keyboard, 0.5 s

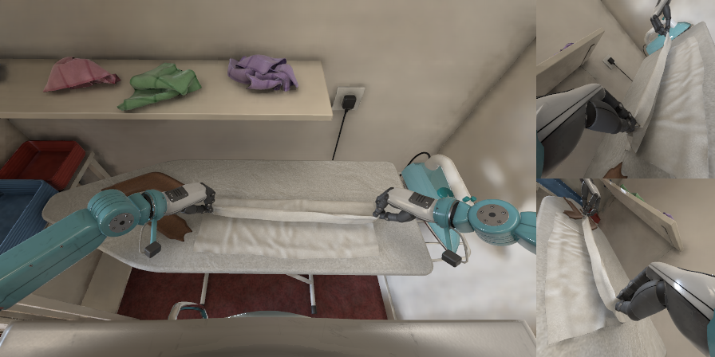R 285 549 285, -21 96 21, -67 -29 68, 0, tips 15 39 123, 21 49 125, 6 40 121. L -156 549 298, 22 96 20, -71 29 -64, 0, tips 13 -42 125, 22 -47 124, 5 -53 126. Base. Head 0 54. Camera 1516, 0 81 58, 100 0 0

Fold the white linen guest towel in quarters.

R> a1 f22 s32 q1 L> a1 f21 s33 e2
